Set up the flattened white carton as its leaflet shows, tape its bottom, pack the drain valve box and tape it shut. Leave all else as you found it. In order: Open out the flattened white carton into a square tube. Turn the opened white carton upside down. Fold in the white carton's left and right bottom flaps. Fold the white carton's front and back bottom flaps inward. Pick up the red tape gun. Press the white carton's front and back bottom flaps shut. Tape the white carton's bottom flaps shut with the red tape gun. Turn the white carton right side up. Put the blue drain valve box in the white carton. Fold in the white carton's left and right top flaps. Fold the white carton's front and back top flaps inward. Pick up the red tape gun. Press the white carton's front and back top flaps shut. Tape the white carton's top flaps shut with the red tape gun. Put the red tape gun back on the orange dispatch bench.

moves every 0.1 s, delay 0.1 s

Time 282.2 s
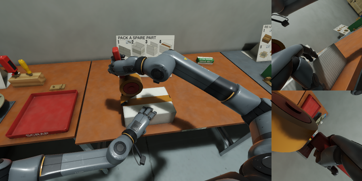C545 R477572367459506591413527459000t530573597i526573615m506531574r489524574e596579304 L514635331534576555459565436089t517506624i528401624m506401624r483400621e404597265 E486546

R466508496501500483500
R471509497501500483500 Lm500516501
R471509497500499483500
R470510497500500483500
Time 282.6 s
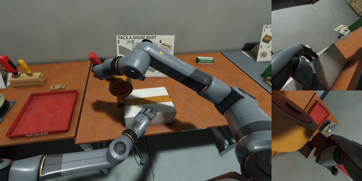C545 R462576365462512592421548461000t530573597i526573615m506531574r489524574e579578315 L514635331535576555459565436089t517506624i528401625m506400624r483400621e405597265 E486546

R470510497501500482500
R470510496501500482500 Li499511502m500516502
R471511496501500483500
R474516497500500483500
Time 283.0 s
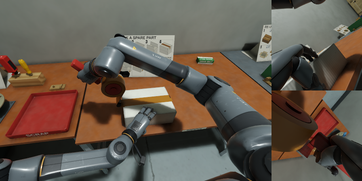C545 R448580363466519592436567463000t530573597i526573615m506531574r489524573e562572323 L514635331535576555459565436089t517506624i528401625m506400624r483400621e405597265 E486546

R478521498500500482500 Lm500516501
R479524498501500482500
R479524498501500482500
R479524498501500482500
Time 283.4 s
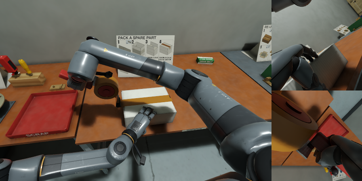C545 R437589362471524593455582465000t530573597i526573615m506531574r489524573e544567325 L514635331535576556459565436089t517506624i528401625m506401625r483400621e405597265 E486546

R480524498501500482500
R484525499501500483500e461490491
R488526499501500484500e465485491
R490527499501500484500e466489488
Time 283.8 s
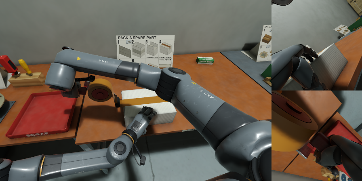C545 R429600361478527594477592468000t530573597i526573615m506531574r489524573e527563322 L514635331535576555459565436089t517506624i528401625m506401625r483400621e405597265 E486546

R491525500501500485500
R495516500500500490500
hold
hold
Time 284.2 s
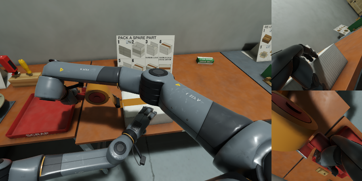C545 R425610360484528595495596471000t530573597i526573615m506531574r489524573e515561317 L514635331535576555459565436089t517506624i528401625m506400625r483400621e405597265 E486546

hold
Lm500516500
R501500502499500498500
R503504502498500498500
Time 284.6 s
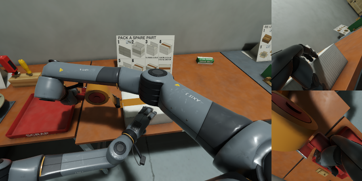C545 R425610360483528595495595471000t530573597i526573615m506531574r489524573e515561317 L514635331535576555459565436089t517506624i528401625m506401625r483400621e405597265 E486546

R507510502497500498500
R509510502
R510504503499500498500
R509496502
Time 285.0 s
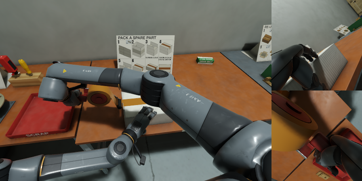C545 R427613361484530594496595469000t530573597i526573615m506531574r489524573e517563317 L514635331535576555459565436089t517506624i528401625m506401624r483400621e405597265 E486546

R510492502
R510492503 Lm500516501
hold
R506502503
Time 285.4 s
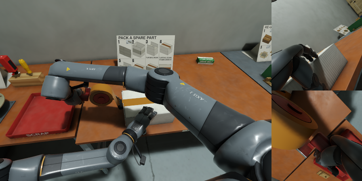C545 R430611361484530594495595469000t531573597i526573615m506531574r489523572e521562319 L515635331535576555459565436089t517506624i528401625m506400624r483400621e405597265 E486546

R506507503
R506510504 L500513501
R506511504
R506511503
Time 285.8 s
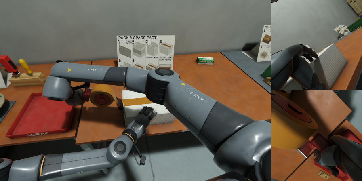C545 R430613361484530594494595468000t531573597i526573615m506531574r489523572e521563319 L515635331535576555459565436089t517506624i528401625m506400624r483400621e405597265 E486546

R504511502 L498513501
R504510502
R505510503 Lm500517501
R505510503 Li499512502
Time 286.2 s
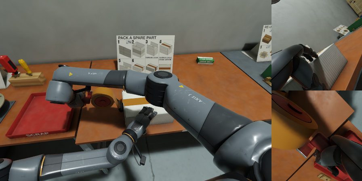C545 R430617361484530594494595468000t531573597i526573615m506531574r489523572e520565318 L515635331535576555459565436089t517506624i528401625m506400624r483400621e405597265 E486546

R505510503
R505507503
Lm500518500
hold
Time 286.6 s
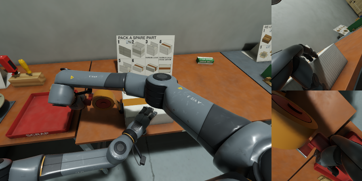C545 R430621361484530594494595468000t531573597i526573615m506531574r489523572e520566318 L515635331535576555459565436089t517506624i528401625m506400625r483400621e405597265 E486546

R505501502
hold
R505497503499499499500
R506489503499499505500
R507483503498499509500
R506482502498499511500 Li499513502m500518500
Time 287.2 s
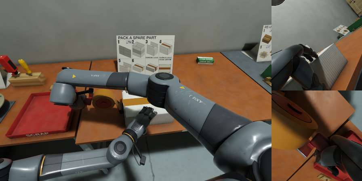C545 R431619361483530594489594468000t531573597i526573615m506531574r489523572e523566319 L515635331535576555459565436089t517506624i528401625m506400624r483400621e405597265 E486546

R507482502498499511500
R510483502498499511500
R513482503498499511500 L498513501
R514483503498500512500
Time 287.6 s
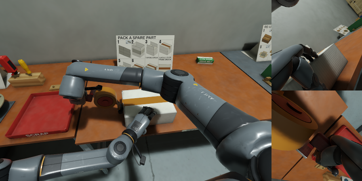C545 R434611361476528593472589465000t531573597i526573615m506531574r489523573e534566323 L514635331535576555459565436089t517506624i528401625m506401624r483400621e405597265 E486546

R514482503498500512500
R515483503497500511500 Lm500518501
R519483505497500512500
R527483506498500514500
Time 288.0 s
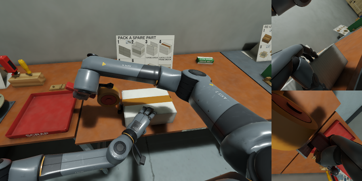C545 R439603362470526592455581463000t531573597i526573615m506531574r489523573e548568325 L514635331535576555459565436089t517506624i528401625m506401624r483400621e404597265 E486546

R527487505498500511500
R519494504
R510499503
R505501503500500498500 L498514501i499512502
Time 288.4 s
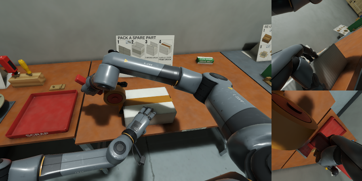C545 R449597363466523591442571461000t531573597i526573615m506531574r489523572e562570323 L514635331535576555459565436088t517506624i528401625m506401625r483400621e404597265 E486546

Lm500518500
hold
R495503502 Li499512502
R482505500500500494500
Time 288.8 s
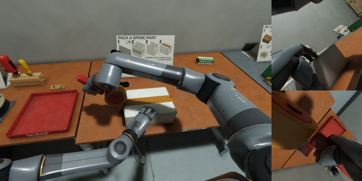C545 R450597363466522591441571461000t531573597i526573615m506531574r489523572e564570323 L515635331535576555459565437089t517506624i528401625m506401625r483400621e405597265 E486546

R474503498500499494500
R475498497500499496500
R484497498
R494499499 Li499511501
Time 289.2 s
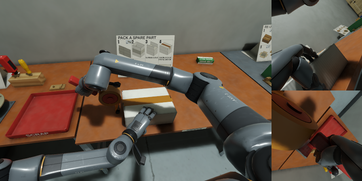C545 R441598362467523592445574461000t531573597i526573615m506531574r489523573e554570324 L515635331535576555459565437088t517506624i528401625m506401625r483400621e405597265 E486546

R500500501
hold
Lm500517500
R501488502499500500500
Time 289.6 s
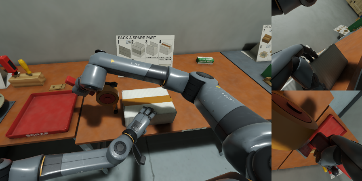C545 R439598362467523592445574462000t531573597i526573615m506531574r489523573e552570324 L514635331535576555459565437088t517506624i528402625m506401625r483400621e405597265 E486546

R503466503498501503500
R508452503498501506500e511484504
R516451503498500508500e519484503 Li499510502
R521452504498500510500e526487501
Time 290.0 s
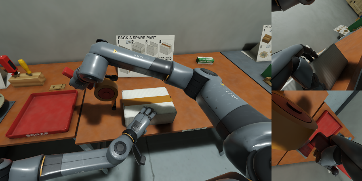C545 R441585362466522592440570461000t531573597i526573615m506531574r489523573e555566325 L515635331535576555459565437089t517506624i528401624m506401624r483400621e405597265 E486546

R525453505498500510500
R526457505497499511500 L498513501
R526464506496497512500
R524477507494495512500
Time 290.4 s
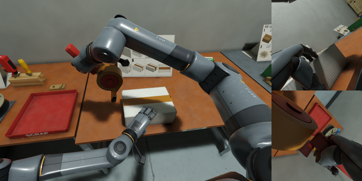C545 R451564363462518591429558459000t531573597i526573615m506531574r489523573e567562324 L514635331535576555459565436089t517506624i528401625m506400624r483400621e404597265 E486546

R520490507492492511500
R518499507491491512500 Li499511502m500518501
R518503508491491513500
R518504507491492513500
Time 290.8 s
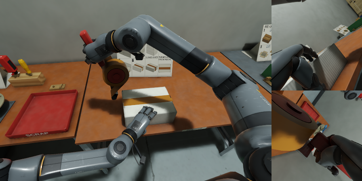C545 R459558365449519584425538446000t531573597i526573615m506531574r489523573e578568319 L514635331535576555459565436089t517506624i528401625m506400624r483400621e404596265 E486546

R519504507491494513500
R518505507491495514500
R517506507491495515500
R517506506491496515500
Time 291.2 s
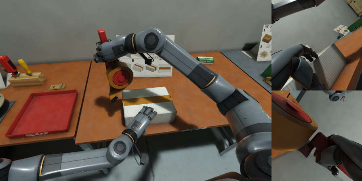C545 R467559367436517575426514434000t531573597i526573615m506531574r489524573e583581312 L514635331535576555459565436089t517506624i528401625m506400624r483400621e404597265 E486546

R517506506490498514500
R517506506490499514500
R517507506490500515500
R517508505490502515500i499490496
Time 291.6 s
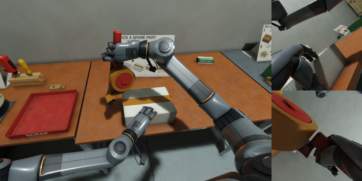C545 R474561369430512570429488431000t531573597i526573615m506531574r489524573e582595303 L514635331535576555459565436089t517506624i528401625m506400624r483400621e404597265 E486546

R517508505490503515500
R516508505489503514500
R516508505489504514500 Li499512502
R516508505489505514500
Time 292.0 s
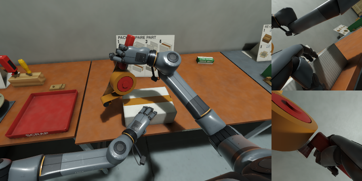C545 R481564370430506571433461437000t531573597i526572614m506531574r489524573e579606293 L514635331535576555459565436089t517506624i528401625m506400624r483400621e404597265 E486546

R516508505488506513500
R516508504488506512500
R516509504488507512500
R515509504487508511500
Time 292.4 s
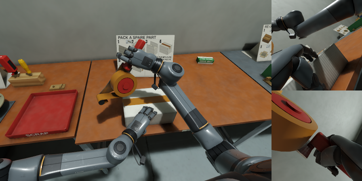C545 R489567372435504576438439450000t531573597i526572614m506531574r489524573e575614282 L514635331535576555459565436089t517506624i528401625m506400624r483400621e404597265 E486546

R515509504487508511500
R515509505487509510500 Lm500519500
R515509505486510509500
R515509504486510509500
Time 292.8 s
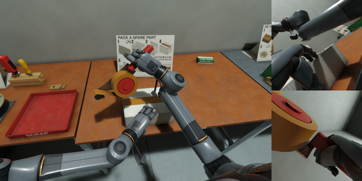C545 R496570374444509582445422470000t530573597i526572614m506531574r489524573e572618273 L514635331535576555459565436089t517506624i528401625m506400625r483400621e404597265 E486546

R515510504486510508500
R515509504485510507500
R515509504485510506500
R515510505485510506500
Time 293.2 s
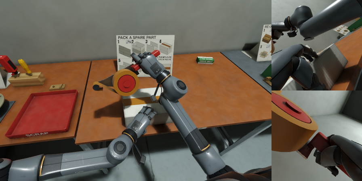C545 R503575375455520587452413495000t530573597i526572614m506531574r489524573e574620266 L514635331535576555459565436089t517506624i528401625m506401624r483400621e404597265 E486546

R515510506484510505500
R515509505484510504500 L495505496
R516509505484509503500 L489489486i499511502e485486498
R515509504484509503500 L476479482m500517500e473478492
